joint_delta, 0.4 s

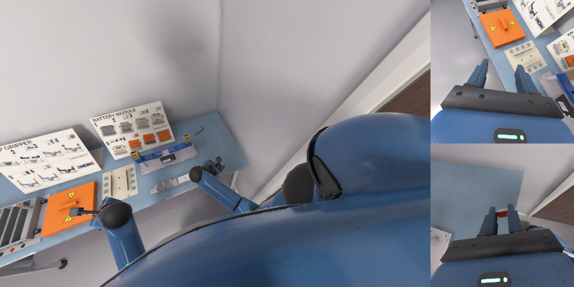R joints -31 -6 101 -46 -100 -87, 410 -204 108, 26 -67 -69, -93 -36 0, 25. L joints 0 -23 142 -37 -87 -134, 363 350 260, 43 61 -67, 82 -57 0, 59. Torso joints 824. Base. Camera 93 -32 888, 51 -22 -83, -41 -91 0

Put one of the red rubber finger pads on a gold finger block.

R500501506499508483476 L496499501498498502500 B499498500
